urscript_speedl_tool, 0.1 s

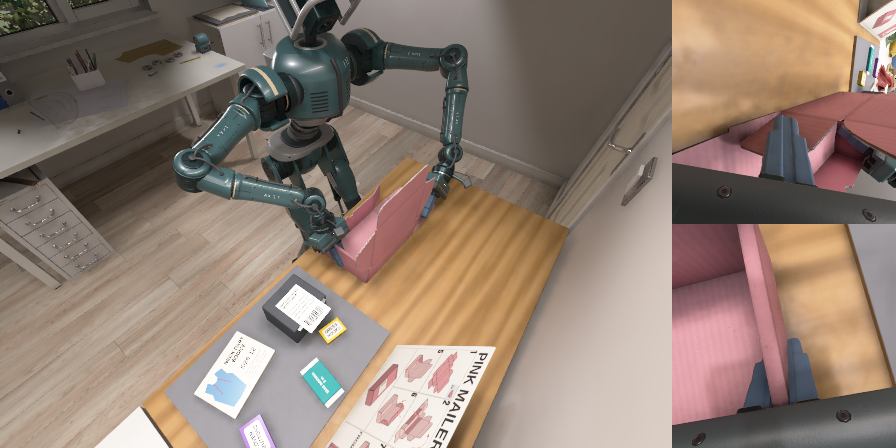R 6 777 524, 36 88 -31, -66 0 -75, 9. L 275 752 686, -41 57 -71, -55 -78 -31, 0. Base. Camera 1621, -1 76 65, 100 1 0

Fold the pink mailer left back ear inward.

speedl(in_tool([0.000, 0.000, 0.000, 0.00, 0.00, 0.00]), a=5) # right
rq_move(255) # right
speedl(in_tool([-0.095, 0.054, 0.008, 0.19, 0.34, 0.38]), a=5) # left
rq_move(254) # left
set_base([0.000, 0.000, 0.00])
